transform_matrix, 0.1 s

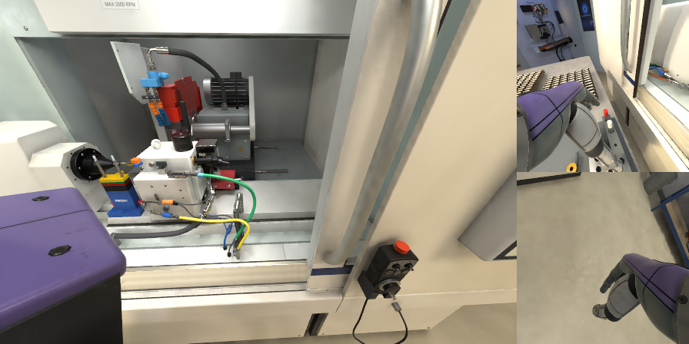R 60 -372 640, -48 4 -88, 68 -62 -39, 13, tips 14 27 125, 15 67 125, 6 43 74, -10 40 66. L -361 631 1102, 30 29 -91, 66 -75 -2, 72, tips 15 12 123, 15 -106 124, 7 -43 74, -10 -40 66. Base. Head 37 31. Camera 76 54 1456, 68 52 -52, 60 -80 0
right matrix: 0.563 0.676 -0.476 0.060 0.782 -0.622 0.040 -0.372 -0.269 -0.394 -0.879 0.640; gripper: 0.013; thumb: 0.014 0.027 0.125; index: 0.015 0.067 0.125; middle: 0.006 0.043 0.074; ring: -0.010 0.040 0.066
left matrix: 0.689 0.657 0.304 -0.361 0.591 -0.753 0.289 0.631 0.420 -0.020 -0.908 1.102; gripper: 0.072; thumb: 0.015 0.012 0.123; index: 0.015 -0.106 0.124; middle: 0.007 -0.043 0.074; ring: -0.010 -0.040 0.066
base: 0.000 0.000 0.000
head: 0.649 0.549

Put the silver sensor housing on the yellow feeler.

right matrix: 0.562 0.676 -0.477 0.060 0.782 -0.623 0.040 -0.372 -0.270 -0.395 -0.878 0.640; thumb: 0.015 0.028 0.124; index: 0.015 0.066 0.125
left matrix: 0.695 0.638 0.331 -0.398 0.566 -0.770 0.295 0.606 0.443 -0.018 -0.896 1.068; gripper: 0.071; middle: 0.007 -0.044 0.073
